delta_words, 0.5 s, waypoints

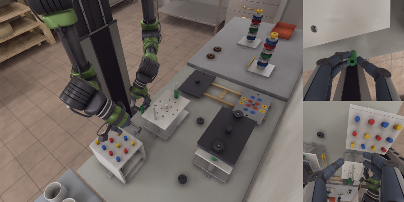R -133 557 383, 14 97 20, -91 5 40, 44, tips 0 -31 145, 12 30 147, -12 30 147. L -117 732 641, 0 100 -1, -84 -1 -54, 11, tips 0 14 145, 12 -15 146, -12 -14 147. Base. Camera 800, -6 73 68, 100 9 0

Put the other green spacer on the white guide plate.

R right 0 close 1t500500500i500500500m500500500 L right 55 up 178 near 82 tipaway 2 ccw 21 tipright 1 close 11t500492497i500507498m500508497 B500500500
